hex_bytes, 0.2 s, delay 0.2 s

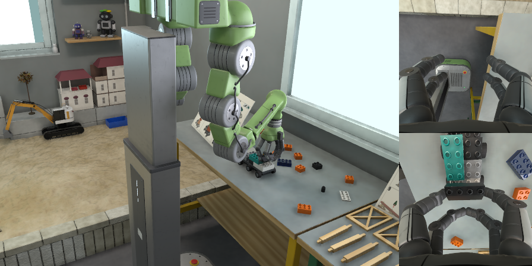R 309 705 1364, 0 100 0, 87 0 50, 57, tips 18 -37 146, 18 36 146, -18 6 140, -18 -5 139. L -221 720 1804, 0 100 0, 86 0 50, 72, tips 18 44 147, 18 -44 146, -18 -43 147, -18 43 147. Base. Camera 798, 1 40 92, 100 -2 0

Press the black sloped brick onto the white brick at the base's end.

80C80384F8018197E4AA38008008008008008008008008008008008008008008008008008006E3800800800800800800800800800800800800800800800
